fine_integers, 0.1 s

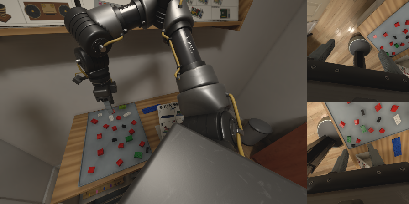R 446 -228 377, 0 0 -100, 75 -66 0, 49. L 585 185 484, 0 0 -100, 0 -100 0, 110. Base. Head -54 41. Camera 99 -69 692, 44 -61 -66, -81 -58 0
44594,-22816,37666,28601,12920,23,4858,58485,18453,48410,31416,3,-18,11000,0,0,0,-9497,7214

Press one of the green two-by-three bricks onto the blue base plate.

43115,-22761,33374,25855,17810,37,4392,58501,18495,48409,31414,4,-14,11000,23,0,-4,-9475,7210
